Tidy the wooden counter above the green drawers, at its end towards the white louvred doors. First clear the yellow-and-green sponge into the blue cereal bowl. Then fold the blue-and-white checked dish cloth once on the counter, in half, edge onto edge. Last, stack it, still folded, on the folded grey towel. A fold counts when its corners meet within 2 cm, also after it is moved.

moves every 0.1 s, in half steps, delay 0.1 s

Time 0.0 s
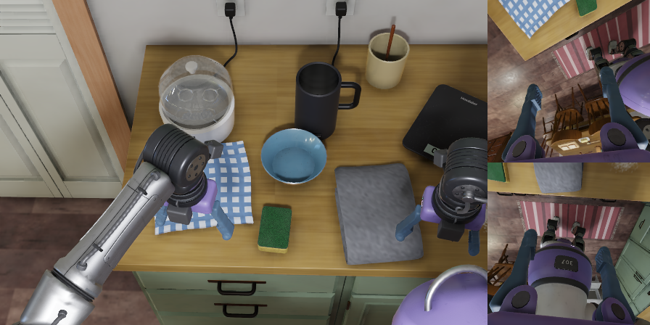C558 R567735355500600500597500476100e641695328 L468732363500600500597500476100e425692297

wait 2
L496504501500498498500
L491510504501496496500
L485516507501492494500
L481522508500488492500
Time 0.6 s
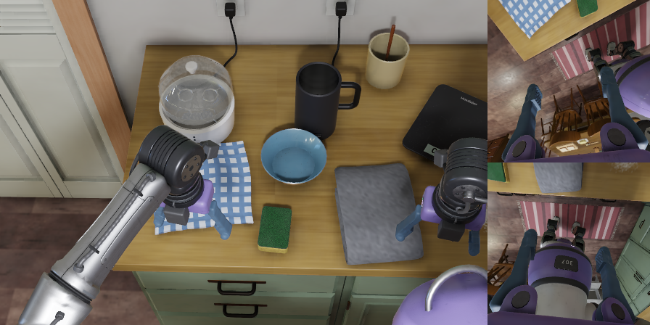C558 R567735355500600500597500476100e641695328 L466734363503600500598497479100e423695297

L479530509500488490500
L478538513500486490500e478548501
L481546517499484488500e477558507
L486554520497486486500e480560511
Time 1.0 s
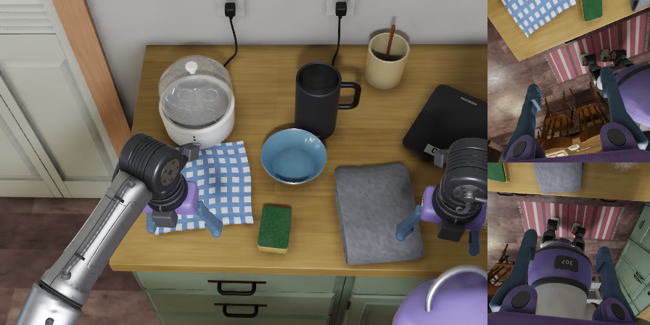C558 R567735355500600500597500476100e641695328 L462743366512599501599488490100e419706297

L493562522497486486500e484562518
L501568524495488487500e484568522
L512570528495490487500e489572531
L524572532495492489500e495570540
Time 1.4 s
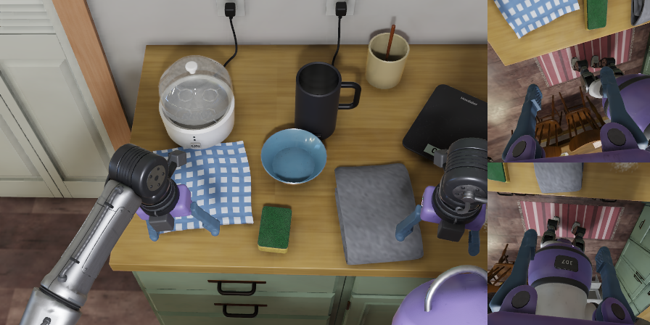C558 R567735355500600500597500476100e641695328 L462757371523597499597477500100e415720302

L537572535494496491500e501562549
L549570534493498495500e509556557
L557566534494500499500e516552562
Re500500500 L563560533496504501500e521542565
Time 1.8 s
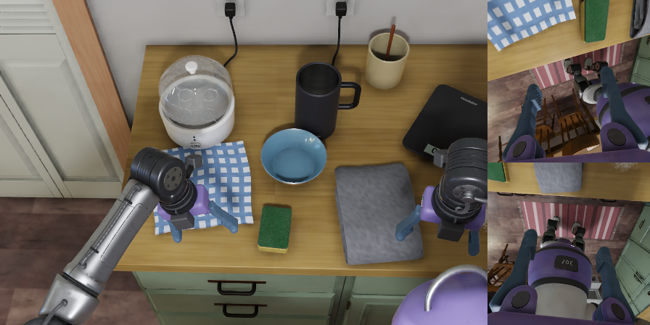C558 R567735355500600500597500476100e641695328 L472773379527596494596473503100e417733314

L567554532498506502500e523528567
L571546533500508508500e530522571
L568540530501508512500e534510570
L559532526503508512500e534498562
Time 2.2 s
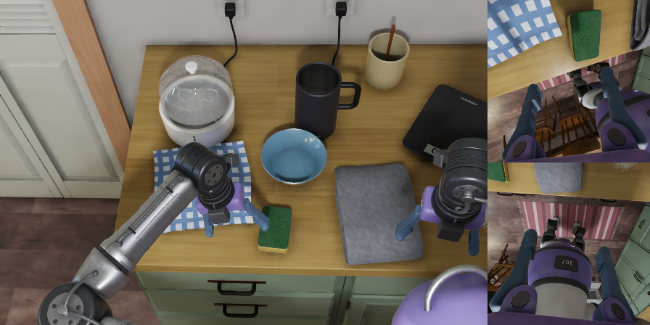C558 R567735355500600500597500476100e641695328 L487783386521597492598478498100e424738330

L552524523505508513500e533492554
L546520522507508515500e534484552
L538516522507508515500e533480546
L531512518507508515500e527482537
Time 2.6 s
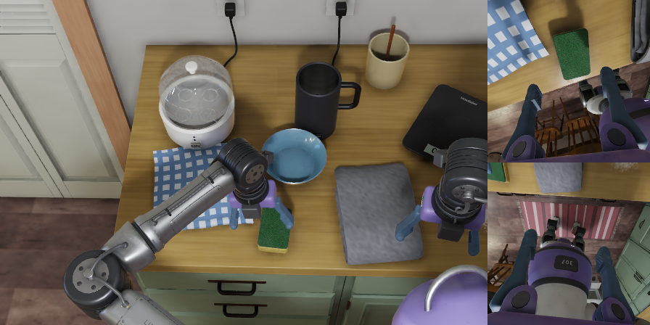C558 R567735355500600500597500476100e641695328 L497788391510599495599490491100e432735341

L524508515507506513500e523486530
Re500498500 L517504513507504511500e522484524
L511502512506502509500e518484518
L508502508503502505500e508490508
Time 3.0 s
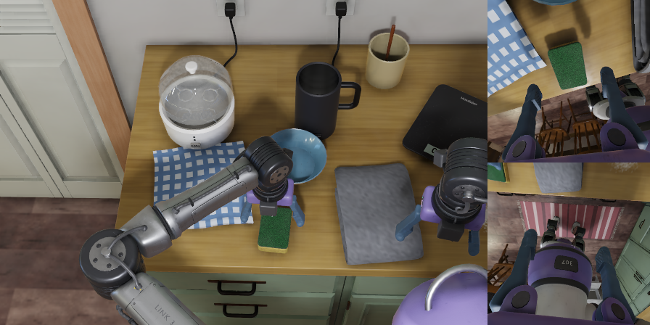C558 R567735355500600500597500476100e641695328 L501789394501600499599499487100e436732347

hold
hold
hold
hold
L500512500500500500483
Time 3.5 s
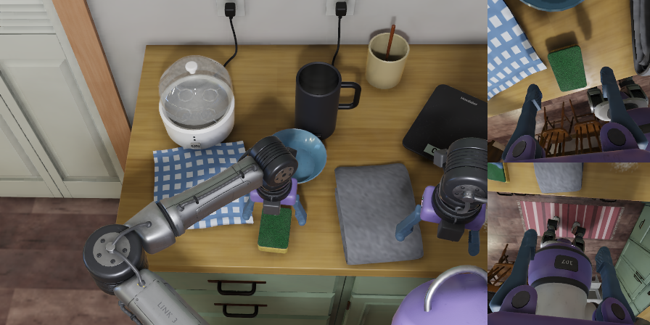C558 R567735355500600500597500476100e641695328 L502789395500600500599500487100e437731347

L502528498
L502544498
L500554498500502500500
L500554498
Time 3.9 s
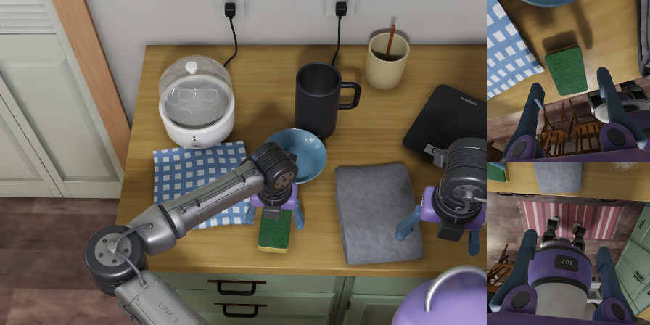C558 R567735355500600500597500476100e641695328 L502796394500600500599500486083e437734348

L500546500502500500486
L500532500
L500520500
L500510500
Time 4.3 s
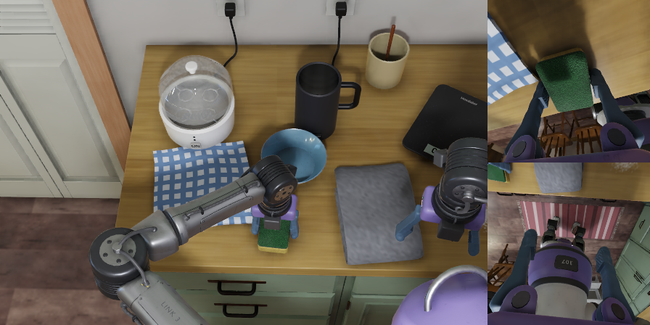C558 R567735355500600500597500476100e641695328 L502805394500600500599500486069e438737348

hold
hold
L500498500500500500481
hold
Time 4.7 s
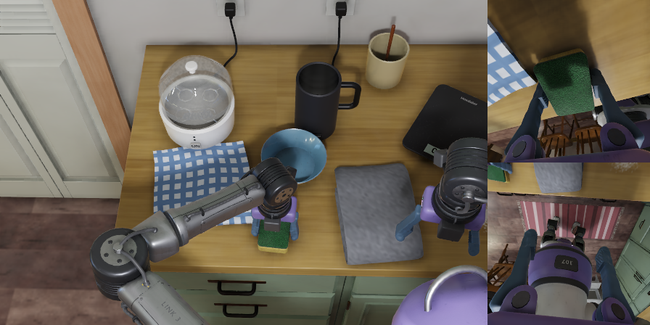C558 R567735355500600500597500476100e641696328 L502806394500600500599500486069e438737348

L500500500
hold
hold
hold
